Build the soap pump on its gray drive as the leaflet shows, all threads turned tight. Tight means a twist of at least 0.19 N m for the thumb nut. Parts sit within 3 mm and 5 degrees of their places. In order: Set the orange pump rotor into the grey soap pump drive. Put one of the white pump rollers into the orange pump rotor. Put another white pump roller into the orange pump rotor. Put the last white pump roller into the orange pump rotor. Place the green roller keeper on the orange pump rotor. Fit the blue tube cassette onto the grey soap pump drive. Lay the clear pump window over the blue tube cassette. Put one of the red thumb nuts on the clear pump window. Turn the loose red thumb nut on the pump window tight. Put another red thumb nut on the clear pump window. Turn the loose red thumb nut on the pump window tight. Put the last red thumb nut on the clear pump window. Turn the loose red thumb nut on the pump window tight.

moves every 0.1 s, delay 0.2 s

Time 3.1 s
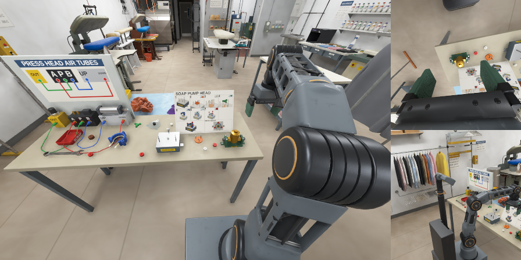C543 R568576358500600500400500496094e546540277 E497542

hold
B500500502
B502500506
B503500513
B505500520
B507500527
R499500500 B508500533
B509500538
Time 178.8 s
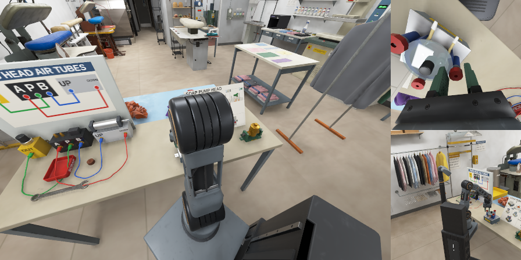C546 R484638360500600498461498408035e504539295 E452545

R500499500500446500500
R500500500500445500500
R500500500500445500500
R500500500500446500500
R500500500500449500500
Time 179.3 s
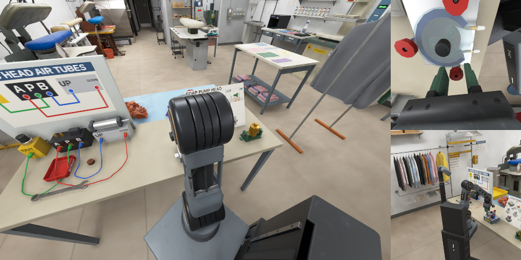C546 R484638360500600499554499416035e504539294 E452545

R500500500500467501500
hold
R500500500500498500500
R500500500500500500480
hold
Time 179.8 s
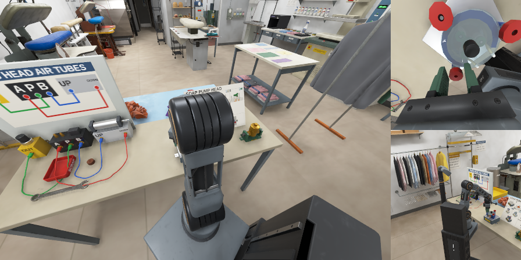C546 R484638360499600498595500469034e504539295 E452545

hold
hold
hold
hold
hold
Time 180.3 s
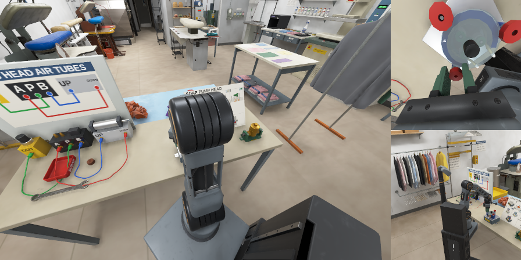C546 R484638360499600498595500469026e504539295 E452545

hold
R500500500500522500500
R500500500500544499500
R500500500500553499500
R500500500500554499500
R500500500500555499500
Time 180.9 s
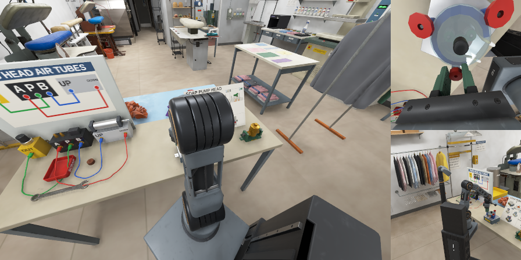C546 R484638360499600499576500435025e504539294 E452545

R500500500500554499500
R500500501499555499500
R500500501499554499500
R500500501499555500500
R500500501499554500500
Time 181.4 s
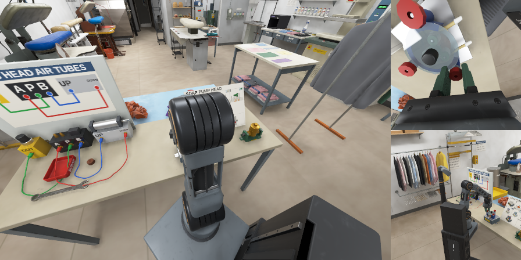C546 R484638360499600499488499401025e504539294 E452545

R500500501499555500500
R500500501499555500500
R500500501499555500500
R500500501499555500500
R500499501500555500500
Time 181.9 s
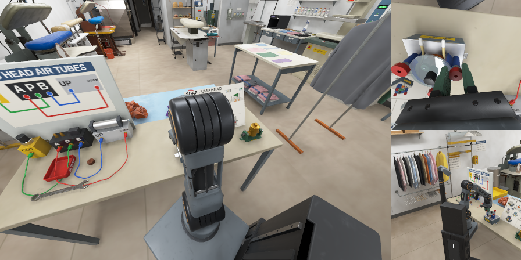C546 R484638360500600499411499454025e504539294 E452545

R500499501500554500500
R500499501500554500500
R500499501500555500500
R500499501499555500500
R500499501499555499500
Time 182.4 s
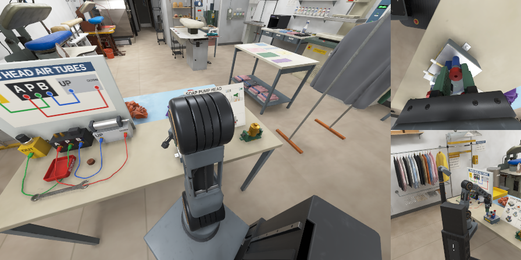C546 R484638360499600499413500549025e504539294 E452545

R500499501500555499500
R500499501500555499500
R500499501500555499500
R500499501500554499500
R500499501499554500500
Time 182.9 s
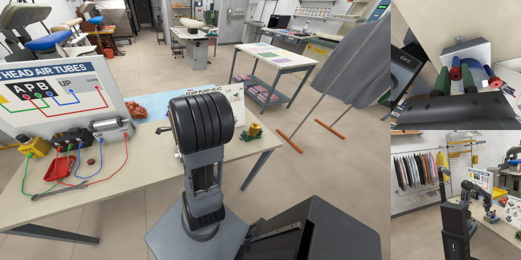C546 R484638360499600499493501600025e504539294 E452545

R500499501499554500500
R500499501499555500500
R500499500499551499510
R500499500500533500509
hold
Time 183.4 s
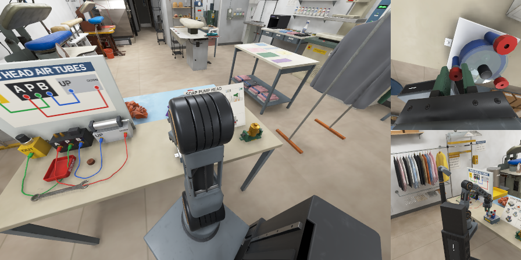C546 R484639360499600499579501562025e504539295 E452545

R500499500500502500500
R500500500499496500500
R500500500499477500500
R500500500500456500500
R500500500501444500500
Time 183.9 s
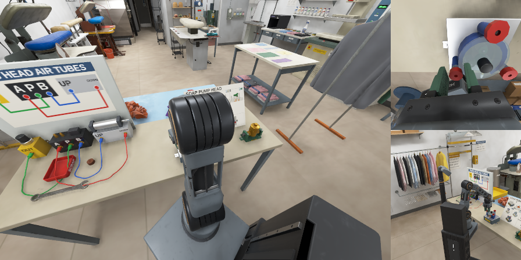C546 R484638360499600499587501550034e504539294 E452545

R500500500500442500500
R500500500500442500500
R500500500500442501500
R500500500500442501500
R500500500500442500500
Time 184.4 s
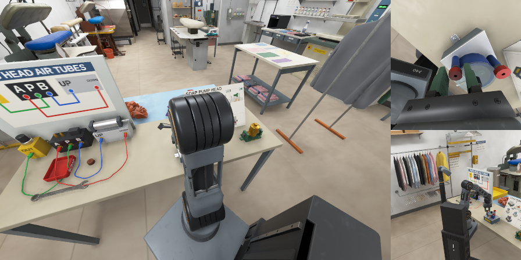C546 R484638360500600499505501600034e504539294 E452545

R500500500500441500500
R500500500500442501500
R501500500500443501500
R500500500500442500500
R500500500500442500500
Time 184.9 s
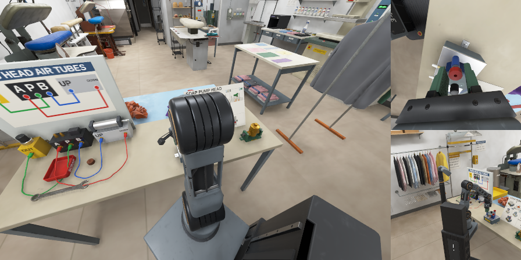C546 R484638360499600499416500555034e504539294 E452545

R500500500500442500500
R500500500500443501500
R500500500500442501500
R500500500501442500500
R500500500501442500500
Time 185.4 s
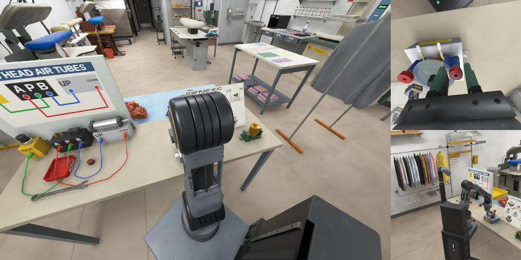C546 R484638360499600498411499455034e504539295 E452545

R500500500500443500500
R500500500500442500500
R500500500500442500500
R500500500500442501500
R500500500500442501500
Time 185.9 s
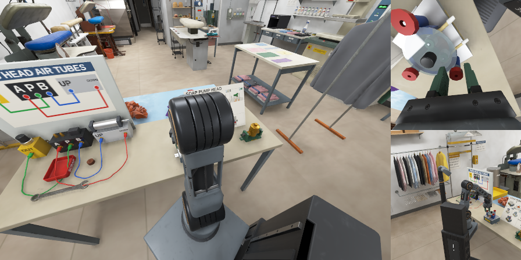C546 R484638360500600499494499400034e504539294 E452545

R500500500500443500500
R500500500500442500500
R500500500500442500500
R500500501500442501500
R500499500500445501500
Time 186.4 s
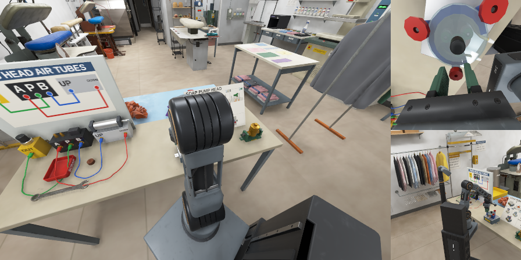C546 R484638360500600498583499444034e504539295 E452545

R500500500500464501500
hold
hold
R500500500500500500480
hold
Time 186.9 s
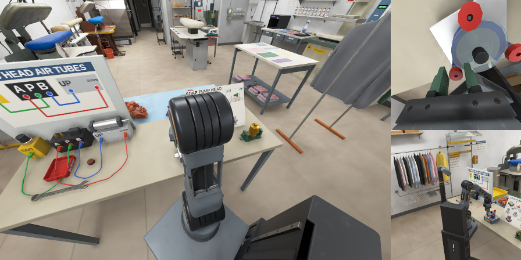C546 R484638360499600498600501504034e504539295 E452545

hold
hold
hold
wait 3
R500500500500524499500
R500500500500547499500
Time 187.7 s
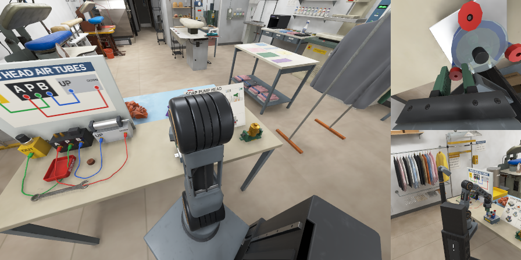C546 R484638360499600498600501504025e504539295 E452545

R500499500500557499500
R500499500500557499500
R500499500500558499500
R500499500499558499500
R500499500499558499500
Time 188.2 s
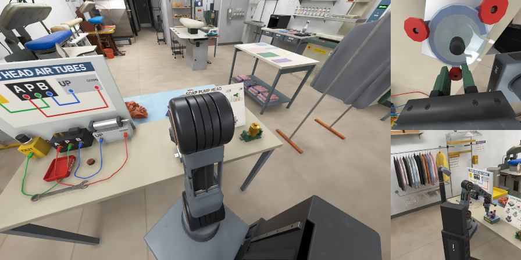C546 R484638360499600499569500428025e504539294 E452545

R500499500499558499500
R500499501499557499500
R499499501499558500500
R499499501499558500500
R499499501500558500500
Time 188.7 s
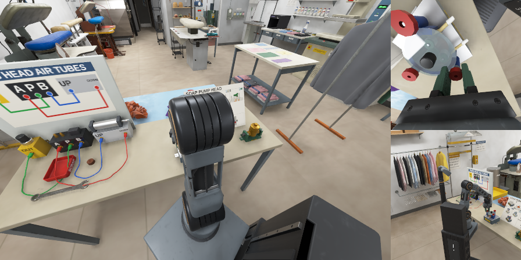C546 R484638360500600499474499404025e504539294 E452545

R500499501500558500500
R500499501500559500500
R500499501500558500500
R500499501500558500500
R500499501499558500500
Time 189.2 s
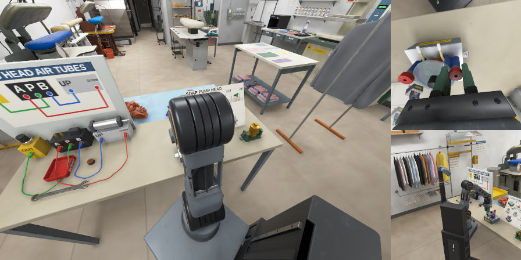C546 R484639360500600499403499475025e504539294 E452545

R500499501499558499500
R500499501500558499500
R500499501500558499500
R500499501500558499500
R500499501500558499500
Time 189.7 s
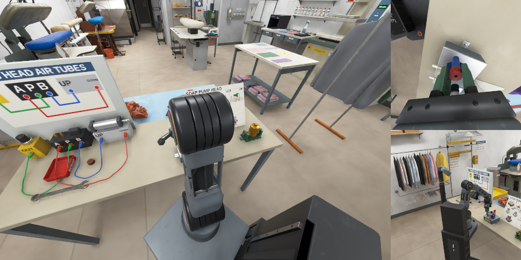C546 R484639360499600499429500571025e504539294 E452545

R500499501499558500500
R500499501499559500500
R500499501499558500500
R500499501499559500500
R500499501499558500500
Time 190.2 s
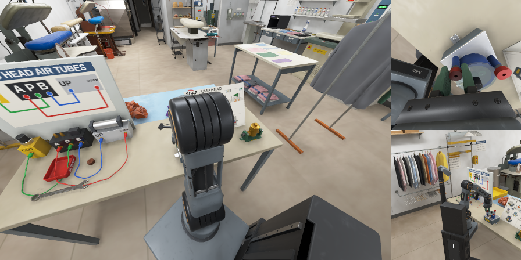C546 R484639360499600499526501596025e504539295 E452545

R500499500499554499510
R500499500500534500509
R500499500500513500500
hold
hold
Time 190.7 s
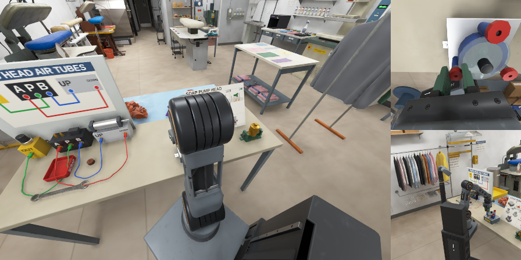C546 R484639360499600499589501546028e504539294 E452545

R500500500500500500500
R500500500500496500500
R500500500500477500500
R500500500500456500500
R500500500500445500500
